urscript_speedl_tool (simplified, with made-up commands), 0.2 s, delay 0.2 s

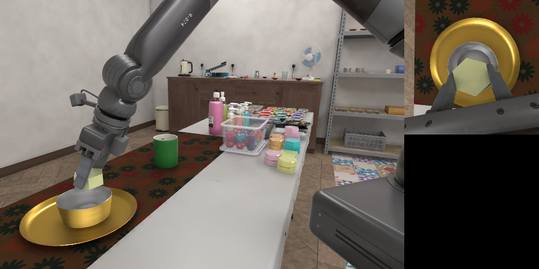R -234 227 515, -43 90 6, 15 0 99, 53. Camera 1025, 0 26 97, 100 -1 0

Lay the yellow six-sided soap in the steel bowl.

speedl(in_tool([-0.013, -0.002, 0.066, 0.00, 0.00, 0.00]), a=5)
rq_move(149)
